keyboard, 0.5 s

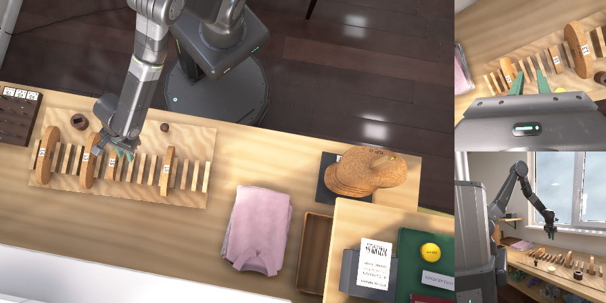R -312 1256 262, -3 94 -35, -90 12 41, 26. Base. Camera 1478, 1 98 21, 100 -1 0

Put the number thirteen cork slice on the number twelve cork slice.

> a112 f32 w8 i14 q13 j1
